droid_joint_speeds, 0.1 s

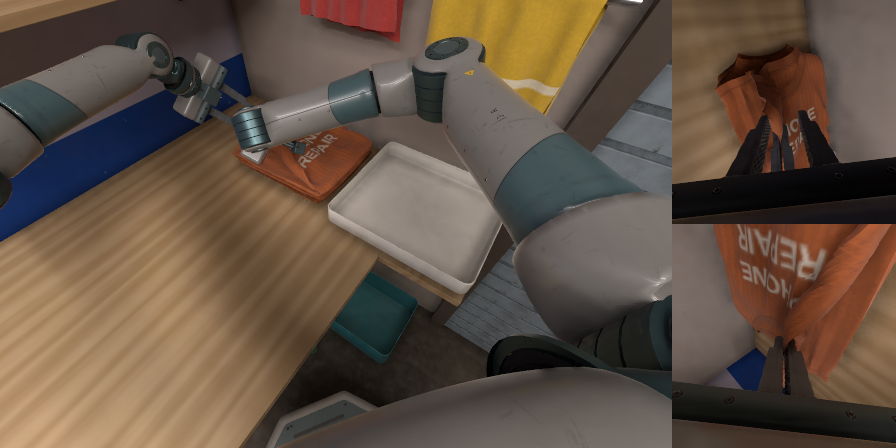R joints 89 18 -107 89 -145 75 -135, 821 -94 914, 76 -18 -63, -37 67 -64, 4. L joints 87 14 -88 58 100 -51 -111, 846 -43 974, 32 -56 -77, 37 -67 64, 42. Torso joints 686. Base. Head -20 52. Camera 128 -26 1404, 57 -21 -79, -34 -94 0

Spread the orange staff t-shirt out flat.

[0.00, 0.00, 0.00, 0.00, 0.00, 0.00, 0.00, 0.99, -0.14, 0.37, 0.03, 0.42, -0.13, 0.23, 0.13, 0.67, 0.000, 0.000, 0.000, 0.00, 0.00, 0.00]
